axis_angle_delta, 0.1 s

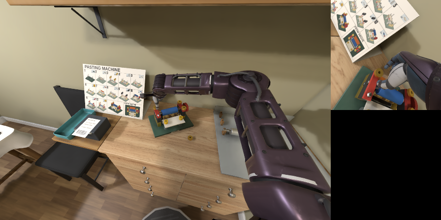R 598 -40 134, -1 1 -100, 100 7 -1, 23, tips 13 14 105, 13 64 106, 5 37 62, -8 34 55, -18 32 50. Base. Camera 134 -14 525, 72 -12 -68, -16 -99 0

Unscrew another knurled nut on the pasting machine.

position: 0.5 0.5 -1.5; rotation: -0.20 -0.23 -0.95 1.5; gripper: 2.3; thumb: 0.0 0.1 0.0; middle: 0.0 0.0 0.0; ring: 0.0 0.0 -0.1; little: 0.0 0.0 0.0
base: 0.0 0.0 0.0
